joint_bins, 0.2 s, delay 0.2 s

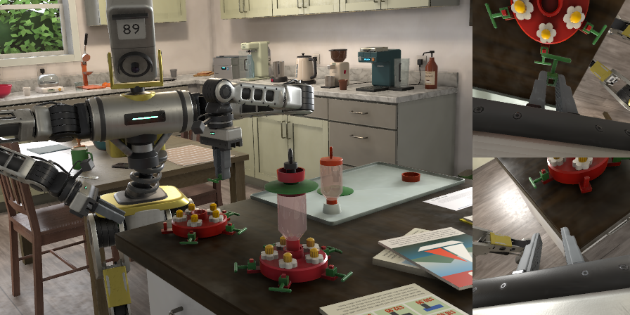R joints 114 78 -138 134 -55 24 -59, 323 -131 32, 17 80 -57, 98 -20 0, 31. L joints 97 39 -81 112 -80 101 3, 387 127 121, 0 0 -100, -94 -33 0, 15. Torso joints 407. Base. Camera 1742 -346 486, -91 34 -22, 36 93 -5

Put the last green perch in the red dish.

128 128 128 128 128 128 128 73 124 98 125 105 120 124 105 16 128 128 128 128
